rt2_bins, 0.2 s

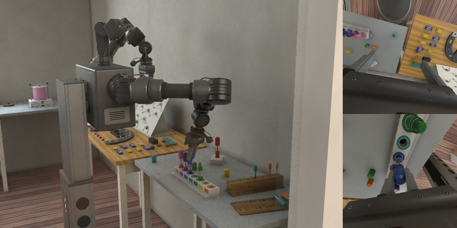R 392 -215 121, -13 22 -97, -87 -50 0, 25. L 331 160 421, 0 0 -100, 0 100 0, 110. Base. Camera -492 -1811 734, 43 88 -21, 90 -44 -2

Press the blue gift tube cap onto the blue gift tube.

0 127 130 125 106 115 129 254 128 128 128 128 128 128 0 128 128 128
